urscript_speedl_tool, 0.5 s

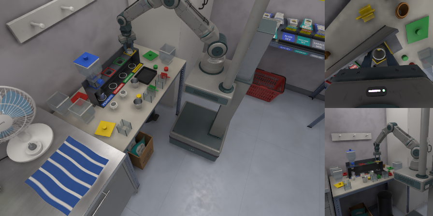R -236 788 1111, 0 100 1, 85 0 53, 38. Base. Camera 940, 0 80 60, 100 0 0

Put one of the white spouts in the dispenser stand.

speedl(in_tool([0.000, -0.001, 0.006, 0.00, 0.00, 0.00]), a=5)
rq_move(139)
set_base([0.000, 0.000, 0.000])
